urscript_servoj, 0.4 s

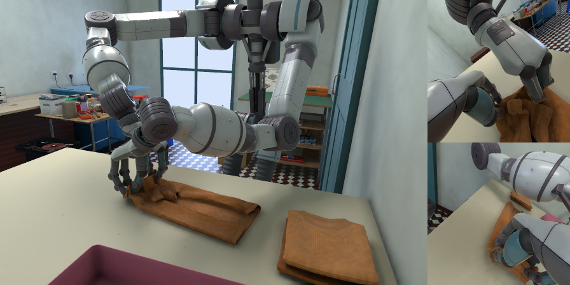R joints 95 40 -117 98 116 -34 -58, 587 -69 865, 0 -2 -100, -8 100 -2, 0, tips 21 50 152, 29 71 154, 6 69 153. L joints 45 5 -25 78 50 -87 -57, 697 -52 863, 1 -1 -100, -8 100 -1, 1, tips 23 -50 151, 30 -72 154, 6 -72 153. Torso joints 551. Base. Camera 1207 520 1245, -82 -49 -31, -52 85 3
servoj([1.6664, 0.6983, -2.0455, 1.7032, 2.0245, -0.6007, -1.0141]) # right
rq_move(255) # right
set_thumb([0.021, 0.050, 0.152]) # right
set_index([0.029, 0.071, 0.154]) # right
set_middle([0.006, 0.069, 0.153]) # right
servoj([0.7784, 0.0806, -0.4360, 1.3673, 0.8719, -1.5240, -0.9921]) # left
rq_move(252) # left
set_thumb([0.023, -0.050, 0.151]) # left
set_index([0.030, -0.072, 0.154]) # left
set_middle([0.006, -0.072, 0.153]) # left
set_torso([0.551])
set_base([0.000, 0.000, 0.0000])

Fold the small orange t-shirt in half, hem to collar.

servoj([1.7279, 0.6696, -2.0707, 1.7374, 1.9958, -0.6020, -0.9199]) # right
set_thumb([0.023, 0.061, 0.148]) # right
set_index([0.029, 0.061, 0.151]) # right
set_middle([0.006, 0.068, 0.152]) # right
servoj([0.8239, 0.1872, -0.5282, 1.4153, 1.0163, -1.4814, -0.9225]) # left
rq_move(255) # left
set_thumb([0.023, -0.058, 0.148]) # left
set_index([0.030, -0.065, 0.152]) # left
set_middle([0.006, -0.069, 0.152]) # left
